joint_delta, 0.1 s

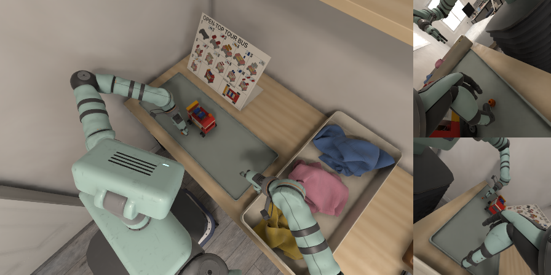R joints 77 82 -51 128 131 -69 -6, 409 -143 156, 1 1 -100, 6 100 1, 53, tips 13 -5 105, 13 84 105, 5 36 62. L joints 78 96 -85 123 140 -48 -58, 393 254 28, 0 -3 -100, 0 100 -3, 15, tips 14 -20 91, 14 -58 91, 5 -37 62. Torso joints 154. Base. Camera 227 -146 897, 24 31 -92, 72 -69 -4

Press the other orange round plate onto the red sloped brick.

R430582530513551516403501t500501501i500501501m500500500 L501499500499500498502501t500500501i500500500m500500499
